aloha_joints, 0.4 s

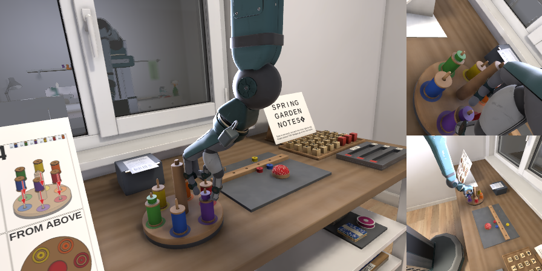R joints -27 75 103 -35 0, 499 242 87, 0 0 -100, 89 46 0, 17, tips 15 24 125, 15 69 126, 7 44 69. Torso joints 863. Base. Camera 97 427 323, 87 -42 -26, -45 -89 -9
[-0.473, 1.310, 1.796, -0.608, -0.002, 0.18, 0.015, 0.024, 0.125, 0.015, 0.069, 0.126, 0.007, 0.044, 0.069, 0.863, 0.000, 0.000, 0.000]

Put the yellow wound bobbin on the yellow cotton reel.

[-0.447, 1.293, 1.820, -0.616, -0.002, 0.17, 0.016, 0.024, 0.125, 0.015, 0.068, 0.126, 0.007, 0.044, 0.071, 0.863, 0.000, 0.000, 0.000]
